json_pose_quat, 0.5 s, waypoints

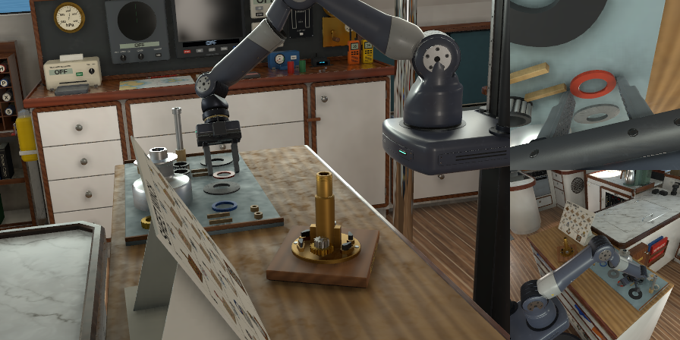R 594 -63 885, 0 53 -85, -100 0 0, 56. Base. Camera 784 1475 1368, -17 -94 -30, -98 19 -6
{"arm": {"position": [0.594, -0.063, 0.885], "rotation": [0.194, -0.679, 0.680, 0.196], "gripper": 0.056}, "base": [0.000, 0.000, 0.000]}

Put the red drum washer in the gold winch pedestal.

{"arm": {"position": [0.594, -0.059, 0.892], "rotation": [0.194, -0.680, 0.680, 0.192], "gripper": 0.049}}
